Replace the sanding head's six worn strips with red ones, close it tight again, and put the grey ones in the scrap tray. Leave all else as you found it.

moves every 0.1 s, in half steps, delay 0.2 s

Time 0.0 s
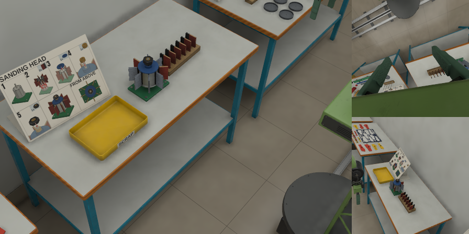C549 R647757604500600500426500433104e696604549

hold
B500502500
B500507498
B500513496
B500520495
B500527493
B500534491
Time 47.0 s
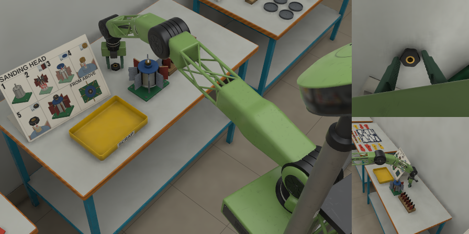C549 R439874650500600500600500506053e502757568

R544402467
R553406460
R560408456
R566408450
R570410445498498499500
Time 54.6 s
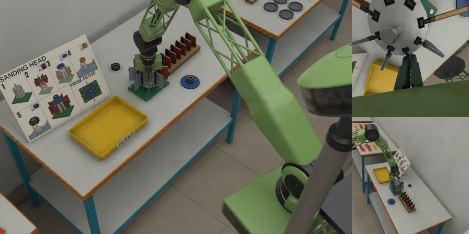C549 R481854603500600500600500506004e517693553

R500476500
R500450500
R501428498
R500418500
R498410499500504500500
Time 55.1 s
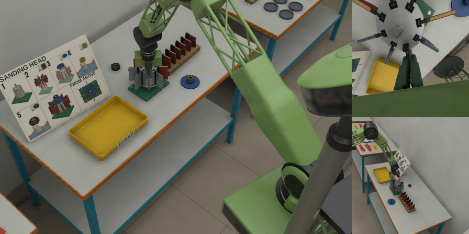C549 R481845603500600500600500506004e520686550

R498406496499510497500
R493410486500528493500
R483420472498546489500
R470440451497558486500
R459464432496562485500
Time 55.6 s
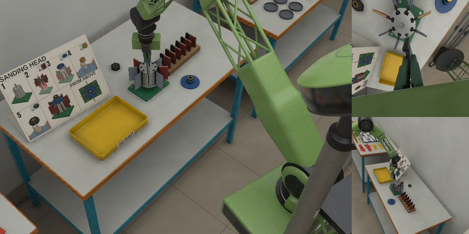C549 R479820599504600499599496485004e523671539

R449494418493566486500
R443516409492572487500
R439538404487580487500
R435548399484584487500
R430560399482586491500
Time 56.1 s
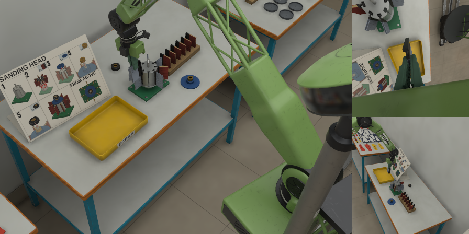C549 R465820577513598486567481429004e511673530

R430568399481588492500
R432572404481590497500
R431576409480588501500
R436574419481582504500
R442572432482574505500
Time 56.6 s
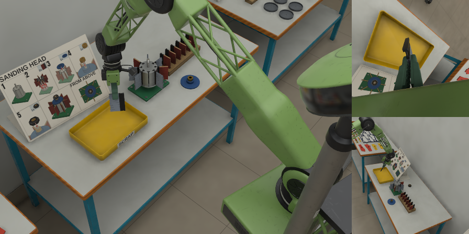C549 R446838550498593463493463407004e497685529

R450566445486566507500
R456562454490558508500
R467564463493544507500
R476568472495530504500
R487558484498516503500
